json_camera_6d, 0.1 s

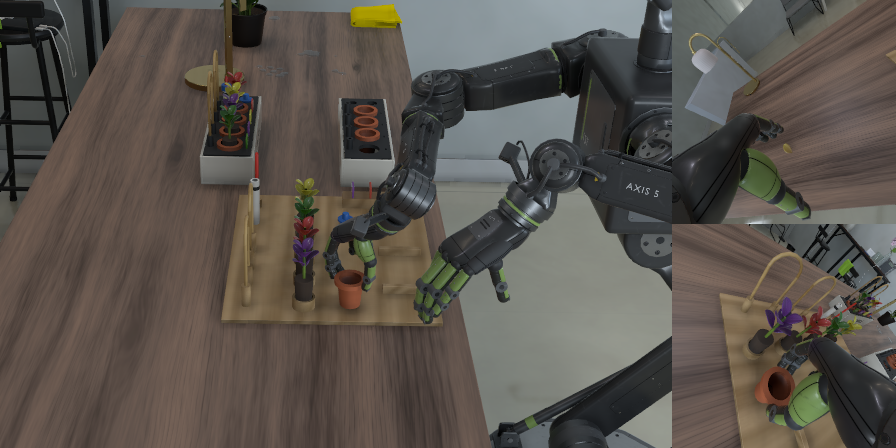R 26 91 1764, -2 87 50, -75 -35 57, 49, tips 15 14 124, 24 78 125, 6 77 125, -10 41 58, -21 40 53. L 169 101 1366, -3 87 49, 96 -11 26, 96, tips 15 12 123, 21 -106 124, 4 -106 125, -13 -107 122, -28 -104 102. Base. Camera 1008, 3 -87 -49
{"right": {"position": [0.026, 0.091, 1.764], "rotation": [-0.664, 0.358, -0.657, -0.748, -0.346, 0.567], "gripper": 0.049, "thumb": [0.015, 0.014, 0.124], "index": [0.024, 0.078, 0.125], "middle": [0.006, 0.077, 0.125], "ring": [-0.010, 0.041, 0.058], "little": [-0.021, 0.040, 0.053]}, "left": {"position": [0.169, 0.101, 1.366], "rotation": [-0.277, -0.478, 0.833, 0.960, -0.108, 0.257], "gripper": 0.096, "thumb": [0.015, 0.012, 0.123], "index": [0.021, -0.106, 0.124], "middle": [0.004, -0.106, 0.125], "ring": [-0.013, -0.107, 0.122], "little": [-0.028, -0.104, 0.102]}, "base": [0.000, 0.000, 0.000]}

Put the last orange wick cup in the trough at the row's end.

{"right": {"position": [0.032, 0.072, 1.770], "rotation": [-0.664, 0.357, -0.656, -0.747, -0.346, 0.568], "gripper": 0.034, "thumb": [0.016, 0.028, 0.122], "index": [0.023, 0.070, 0.125], "middle": [0.006, 0.070, 0.123], "ring": [-0.010, 0.041, 0.056], "little": [-0.021, 0.041, 0.052]}, "left": {"position": [0.169, 0.101, 1.366], "rotation": [-0.277, -0.478, 0.833, 0.960, -0.107, 0.258], "gripper": 0.096, "thumb": [0.015, 0.012, 0.123], "index": [0.021, -0.106, 0.124], "middle": [0.004, -0.106, 0.125], "ring": [-0.013, -0.107, 0.122], "little": [-0.028, -0.104, 0.102]}, "base": [0.000, 0.000, 0.000]}
